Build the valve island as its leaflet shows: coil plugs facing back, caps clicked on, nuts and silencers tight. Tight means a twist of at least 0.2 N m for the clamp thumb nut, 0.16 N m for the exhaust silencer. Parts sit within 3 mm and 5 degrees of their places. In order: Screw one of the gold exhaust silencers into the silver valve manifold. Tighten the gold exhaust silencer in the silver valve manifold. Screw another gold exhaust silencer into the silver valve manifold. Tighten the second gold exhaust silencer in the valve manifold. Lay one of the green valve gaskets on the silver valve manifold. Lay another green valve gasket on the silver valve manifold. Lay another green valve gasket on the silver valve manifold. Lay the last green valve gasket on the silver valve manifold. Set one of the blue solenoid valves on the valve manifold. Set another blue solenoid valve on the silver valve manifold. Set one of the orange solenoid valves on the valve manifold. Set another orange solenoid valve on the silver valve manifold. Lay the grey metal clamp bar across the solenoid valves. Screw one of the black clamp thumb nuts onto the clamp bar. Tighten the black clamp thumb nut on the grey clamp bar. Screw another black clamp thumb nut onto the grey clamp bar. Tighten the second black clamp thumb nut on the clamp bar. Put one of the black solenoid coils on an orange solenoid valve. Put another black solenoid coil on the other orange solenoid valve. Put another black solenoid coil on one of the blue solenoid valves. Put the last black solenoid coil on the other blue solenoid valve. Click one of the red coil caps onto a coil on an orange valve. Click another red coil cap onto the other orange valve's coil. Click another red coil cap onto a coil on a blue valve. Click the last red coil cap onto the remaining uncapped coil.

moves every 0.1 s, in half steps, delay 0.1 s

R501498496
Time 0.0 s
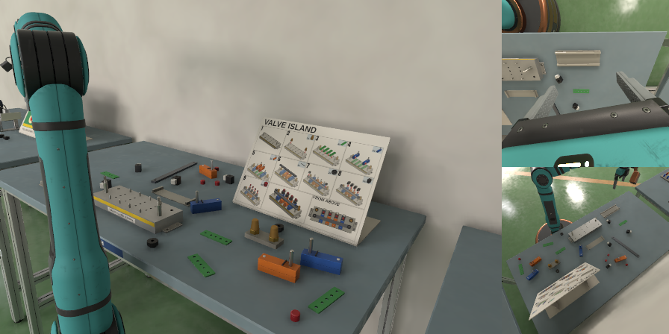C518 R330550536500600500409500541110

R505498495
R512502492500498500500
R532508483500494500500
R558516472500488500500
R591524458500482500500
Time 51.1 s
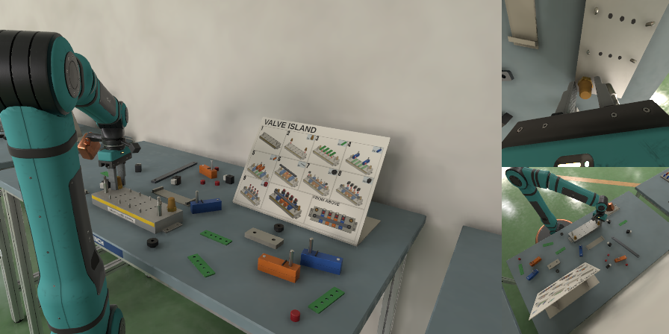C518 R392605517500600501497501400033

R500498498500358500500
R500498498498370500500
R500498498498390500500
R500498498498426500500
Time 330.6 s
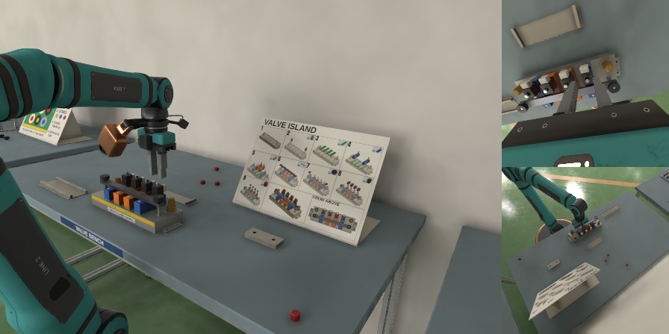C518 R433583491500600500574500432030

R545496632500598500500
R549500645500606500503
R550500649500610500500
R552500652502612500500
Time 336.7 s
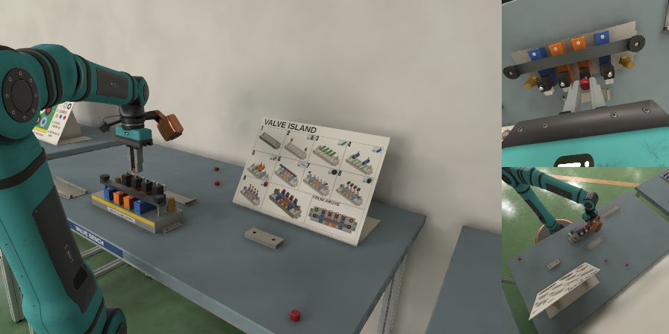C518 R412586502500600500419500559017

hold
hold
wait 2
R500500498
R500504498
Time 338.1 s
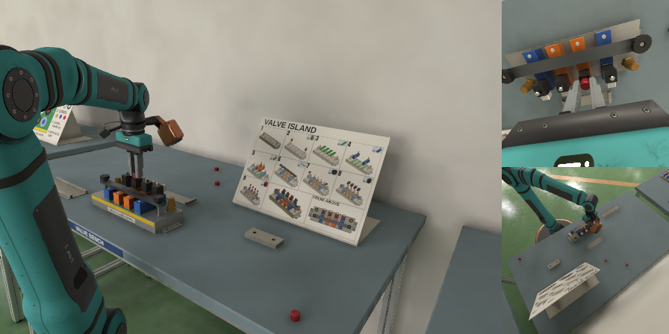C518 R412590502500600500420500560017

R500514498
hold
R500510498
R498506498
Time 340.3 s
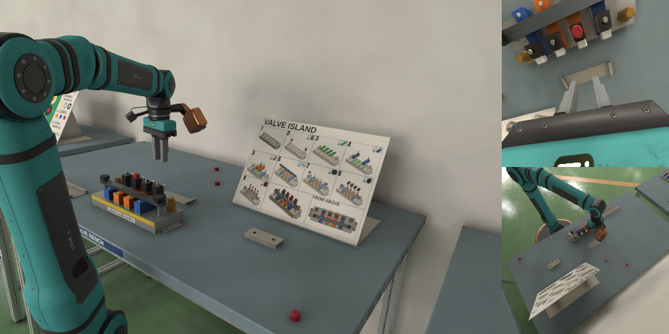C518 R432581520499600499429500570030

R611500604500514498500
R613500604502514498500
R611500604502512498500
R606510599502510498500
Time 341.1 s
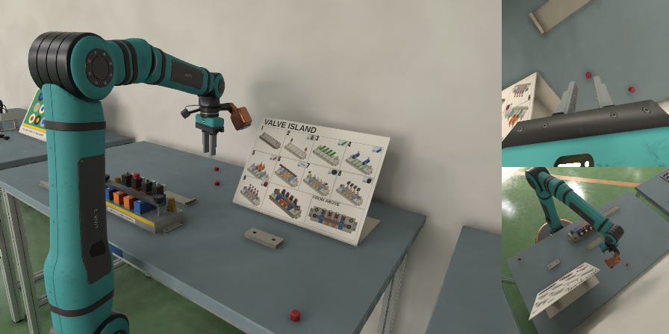C518 R465586551500600500438500579032

R519604518
R507590505
R502570500
R500546498
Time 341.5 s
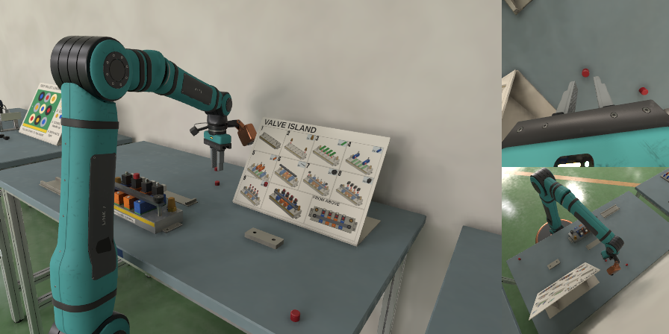C518 R469602554500600500439500579032

R500526500
R498512500
hold
hold
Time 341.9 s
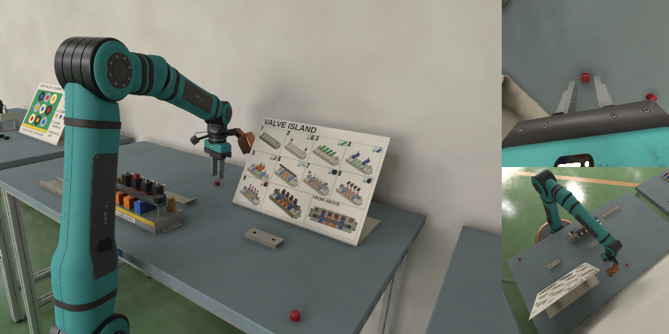C518 R469607554500600500439500579032

hold
R500506498
R500514498
R500526498
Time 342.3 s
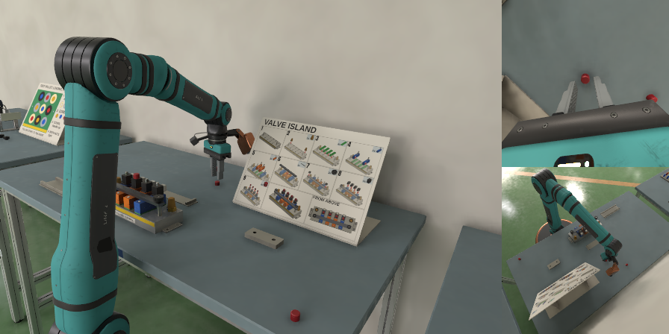C518 R469608554500600500439500579032

R500532498
R500528498
R500520498
hold
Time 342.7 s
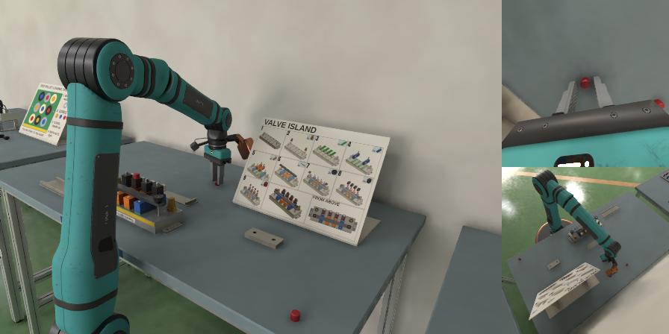C518 R469613554500600500439500579032

hold
hold
R498498500500500500476
hold
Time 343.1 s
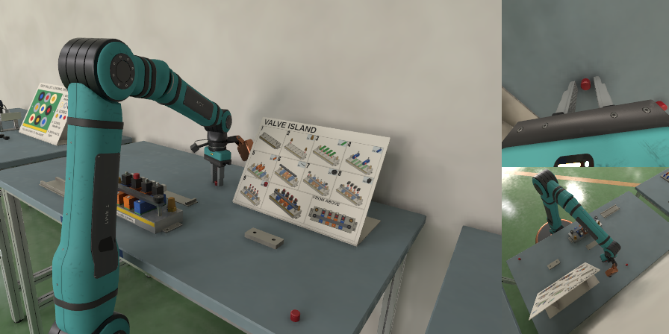C518 R469614554500600500439500579018

hold
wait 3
R499486496
R495468493
R486432479500498500500
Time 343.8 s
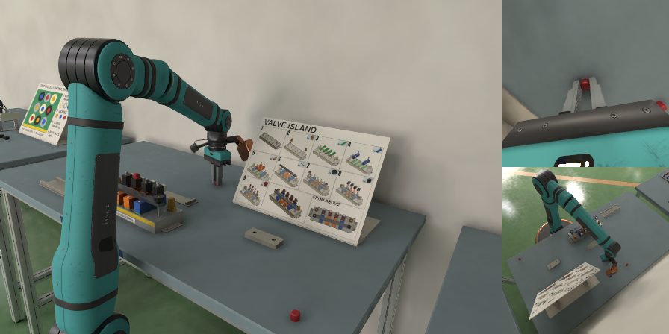C518 R469613554500600500439500579017

R471402460500496500500
R449376432500494500500
R431368408500492500500
R416374391500490500500
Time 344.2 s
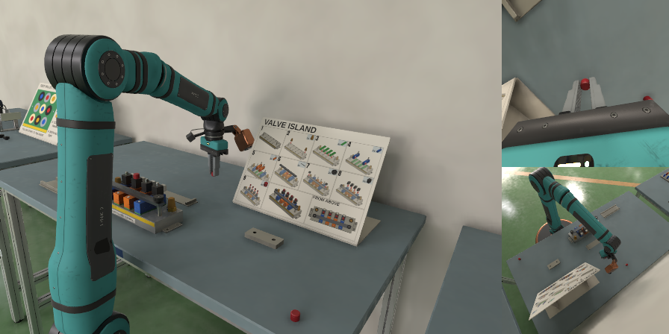C518 R463598548500600500438500578017

R410390382500488502500
R407422377500488502500
R407452375498486502500
R405476375498484502500
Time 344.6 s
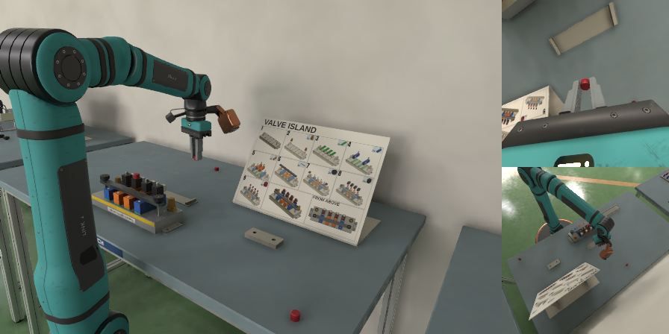C518 R449582529500600501433500574017

R405490377498482500500
R407496377500482502500
R410500380500482502500
R418500391500482502500
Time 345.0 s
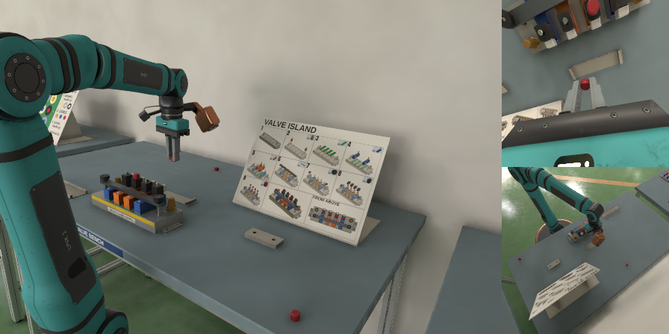C518 R434580510501600500426500567017

R429500408500484502500
R449500434500488500500
R467500457500492500500
R482502476
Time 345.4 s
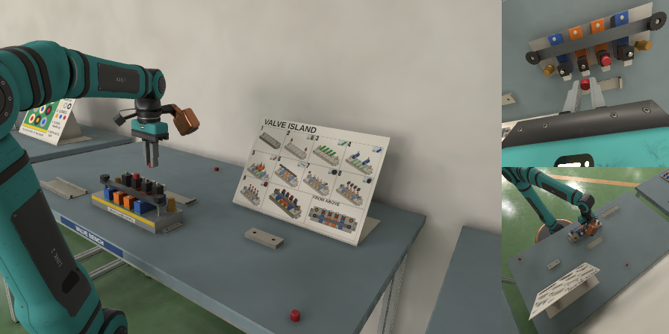C518 R423580496500600501421500561017

R492506488
R497520495
R498534498
R500536498
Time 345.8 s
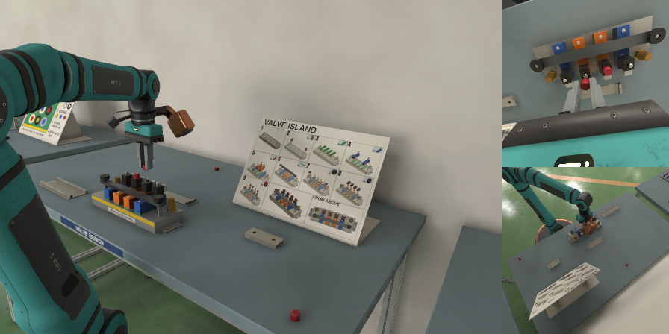C518 R422582494500600500420500560017

R500528498500498500500
hold
hold
R498500500500500500500
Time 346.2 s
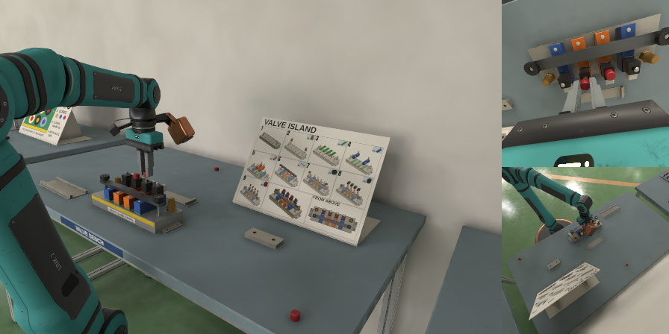C518 R422586494500600500420500559017

hold
hold
hold
R500500498
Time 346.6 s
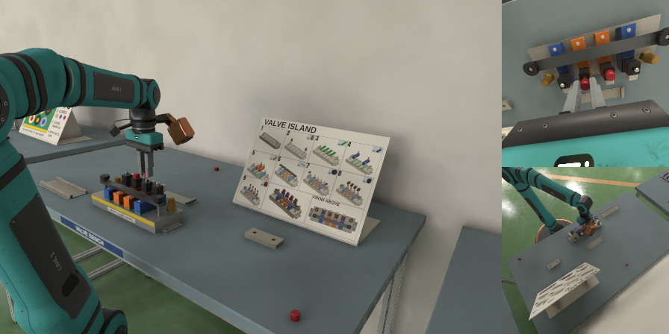C518 R422586494500600500420500560017

R500502498
R500506498
R498508498
R498510500
R498512500
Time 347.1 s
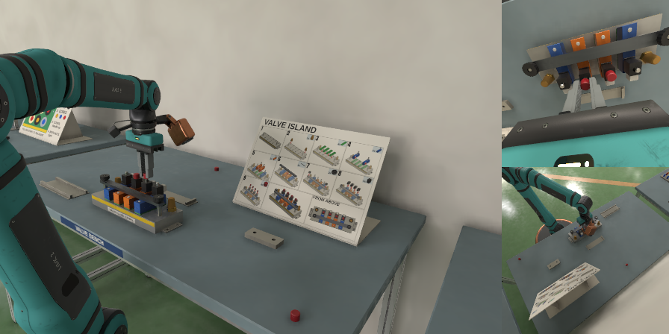C518 R422587494500600500420500560017

R500512500
R500512498
R500512498
R498512498
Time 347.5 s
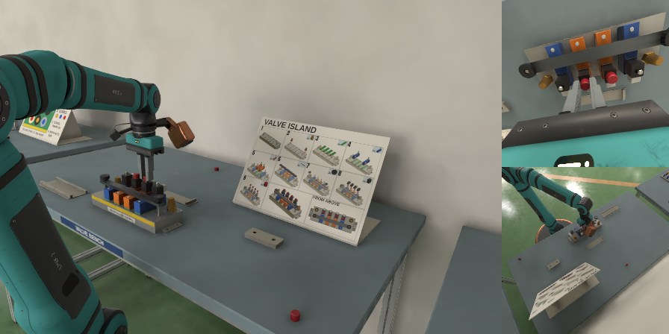C518 R422590494500600500420500560017

R498512498
R498514498
hold
R498508498
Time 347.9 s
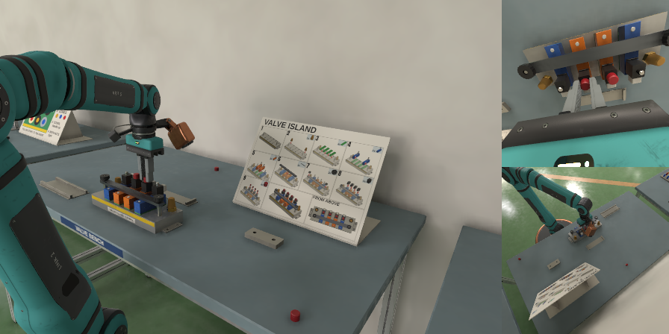C518 R422590494500600500420500560017

R498502498
R498498498
R498494498
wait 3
R500494498500500500511
hold
R498484498
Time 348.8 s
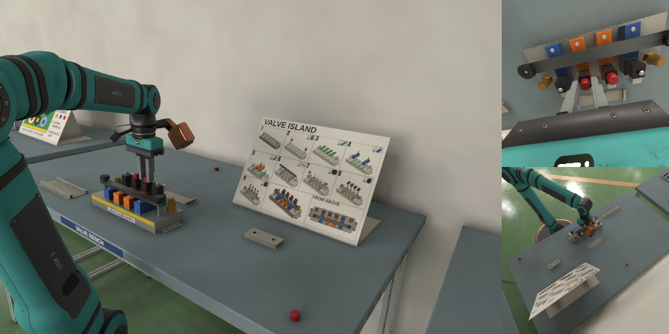C518 R422589494500600500420500560028

R498472498
R503454494500502500500
R510446488500504500500
R528458469500512500500
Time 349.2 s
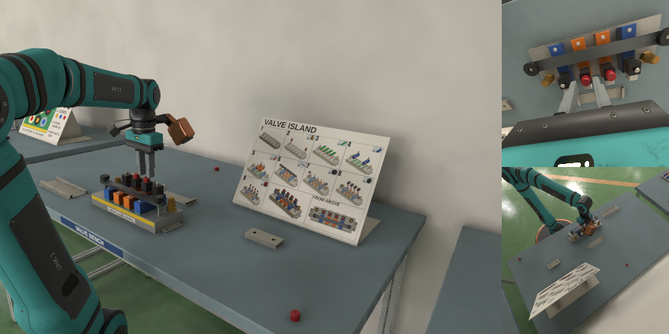C518 R422584494500600500420500560028

R547474445500520500500
R570488419500532500500
R583496401500542500500
R590498397500546500500
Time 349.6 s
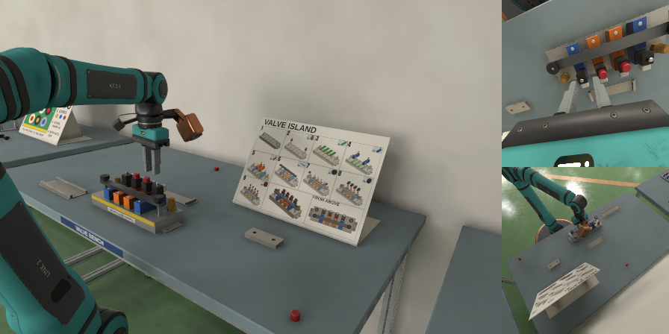C518 R432581483499600500430499571028

R590500397498550500500
R587500400498550498500
R585500404498550498500
R582500407498550498500
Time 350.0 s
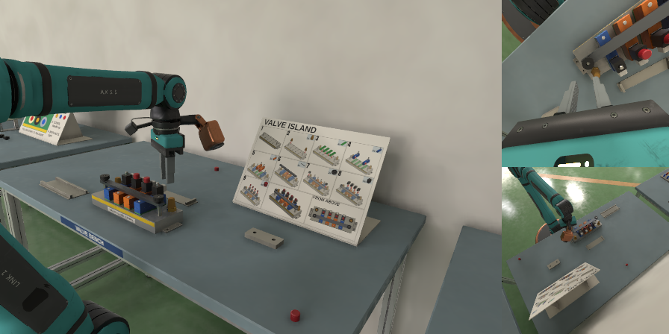C518 R446581467499600501452499588028

R582500409498552498500
R580498409496552497500
R580498409496552497500
R582500407496552497500
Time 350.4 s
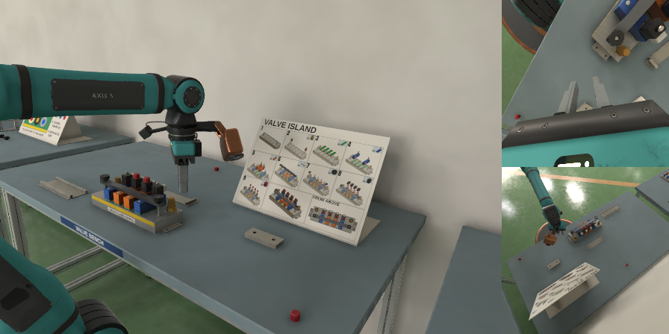C518 R458581453499600501479499598028

R582500409498552498500
R582500407498552498504
R584500406498552498500
R587500402496550499500
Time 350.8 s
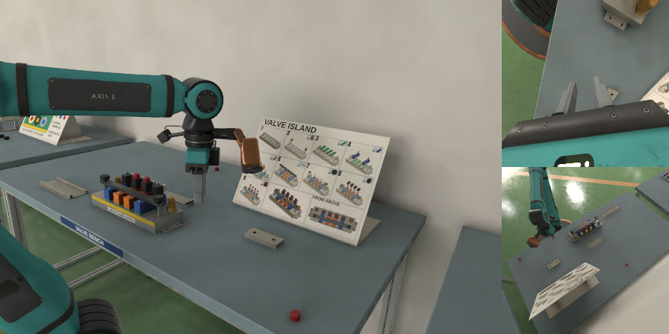C518 R471581439499600501507499600032

R592500399496550499500
R597500392496550499500
R602500387498550500500
R607500379498548500500
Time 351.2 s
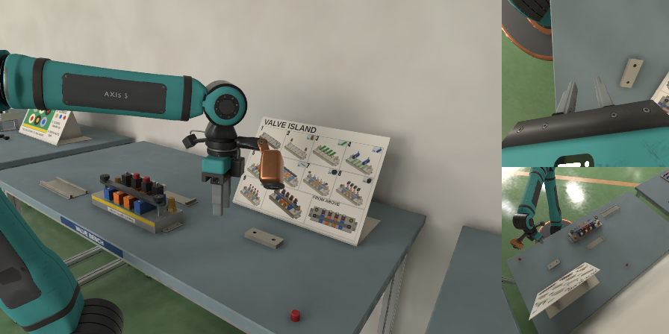C518 R486581422499600501534499594032

R610500376498544500500
R613500372496542499500
R611504372496538499500
R608514377496534499500
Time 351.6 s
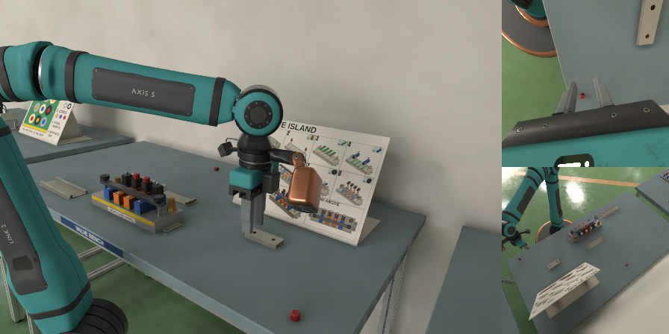C518 R503581403499600501556499583032

R598530388498528498500
R580560409498522500500
R560586430498516500500
R535604455
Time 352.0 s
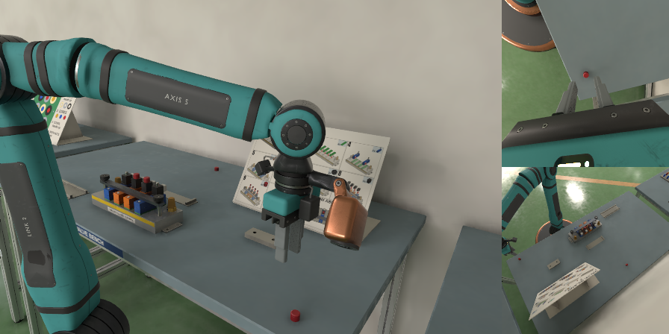C518 R517588387499600501567500574032

R518606477
R506590491
R501570496498500498500
R498546498
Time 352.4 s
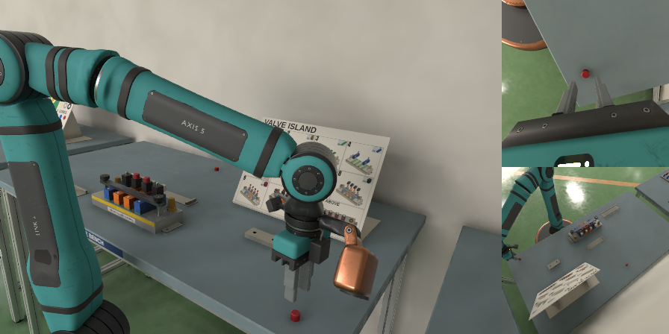C518 R519604384499600500568500573032

R498526498
hold
R498502500
hold
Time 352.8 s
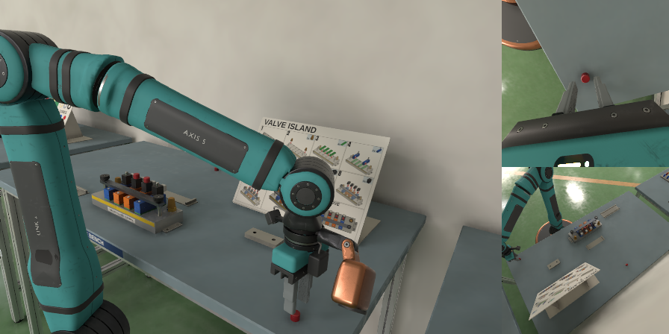C518 R519607384500600500568500573032

hold
hold
hold
R496496499
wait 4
R496506499
R496514499
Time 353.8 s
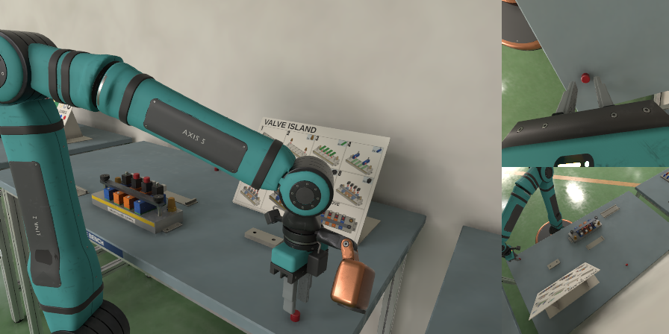C518 R519607384500600500568500573032

R496526499
R498534500
R498530500
R498522500
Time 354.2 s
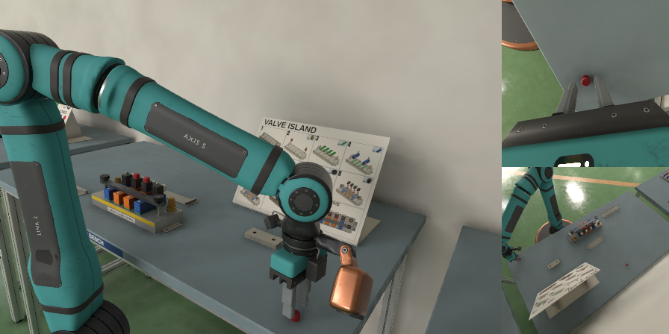C518 R519612384500600500568500573032

hold
hold
hold
R496498497500500500476
